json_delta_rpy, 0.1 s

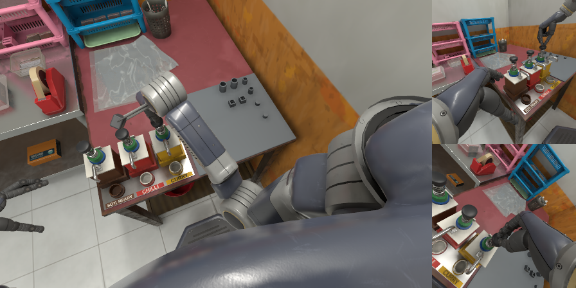R 478 20 232, 0 1 -100, 96 27 0, 0, tips 15 39 125, 24 51 126, 7 52 125, -10 40 66, -22 39 60. L 349 374 191, 4 -61 -79, -92 28 -26, 96, tips 15 12 123, 21 -106 124, 4 -106 125, -13 -107 122, -28 -104 102. Base. Head -22 64. Camera 90 -21 764, 41 -16 -90, -37 -93 0

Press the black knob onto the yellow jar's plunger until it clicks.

{"right": {"position": {"x": -0.1, "y": -0.1, "z": -3.3}, "thumb": {"thumb_x": 0.1, "thumb_y": 2.0, "thumb_z": -1.0}, "index": {"index_x": -0.4, "index_y": -1.1, "index_z": -0.4}}}
